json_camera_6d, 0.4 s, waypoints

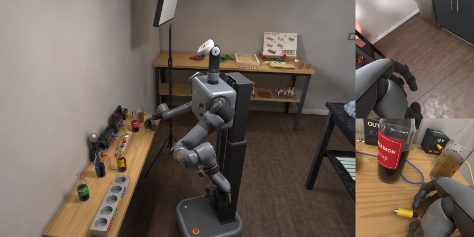R -220 88 2069, -14 95 26, -72 -28 63, 11, tips 17 27 108, 26 65 109, 6 43 75, -13 40 67. L 156 346 1094, -25 89 38, -95 -31 10, 10, tips 17 -28 108, 26 -65 109, 6 -44 75, -13 -41 67. Base. Camera 1084, 1 -87 -49
{"right": {"position": [-0.220, 0.088, 2.069], "rotation": [-0.676, 0.105, -0.729, -0.724, -0.280, 0.631], "gripper": 0.011, "thumb": [0.017, 0.027, 0.108], "index": [0.026, 0.065, 0.109], "middle": [0.006, 0.043, 0.075], "ring": [-0.013, 0.040, 0.067]}, "left": {"position": [0.156, 0.346, 1.094], "rotation": [-0.201, 0.333, -0.921, -0.947, -0.307, 0.096], "gripper": 0.010, "thumb": [0.017, -0.028, 0.108], "index": [0.026, -0.065, 0.109], "middle": [0.006, -0.044, 0.075], "ring": [-0.013, -0.041, 0.067]}, "base": [0.000, 0.000, 0.000]}

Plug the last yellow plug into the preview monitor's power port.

{"right": {"position": [-0.220, 0.088, 2.070], "rotation": [-0.676, 0.105, -0.729, -0.724, -0.279, 0.631], "gripper": 0.003, "thumb": [0.017, 0.032, 0.108], "index": [0.024, 0.058, 0.109], "middle": [0.006, 0.043, 0.075], "ring": [-0.013, 0.041, 0.066]}, "left": {"position": [0.156, 0.346, 1.095], "rotation": [-0.199, 0.334, -0.921, -0.948, -0.303, 0.095], "gripper": 0.010, "thumb": [0.017, -0.028, 0.108], "index": [0.026, -0.065, 0.109], "middle": [0.006, -0.044, 0.074], "ring": [-0.013, -0.041, 0.067]}, "base": [0.000, 0.000, 0.000]}
